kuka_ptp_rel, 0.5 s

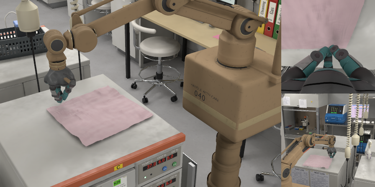R joints 12 69 108 0 90 14, 773 -155 1207, 0 0 -100, 90 -43 0, 1, tips 0 -7 118, 12 7 121, -10 6 120. Torso joints 398. Camera 1254 1091 1957, -48 -72 -49, -83 56 0

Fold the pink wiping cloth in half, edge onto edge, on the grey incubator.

PTP_REL {A1 0.16, A2 0.59, A3 -0.52, A4 -0.01, A5 0.03, A6 -0.67}
GRIP(30.6)
SET_thumb({thumb_x 0.0, thumb_y -19.8, thumb_z 2.6})
SET_index({index_x 10.8, index_y 6.5, index_z -1.1})
SET_middle({middle_x -17.0, middle_y 10.0, middle_z 2.8})
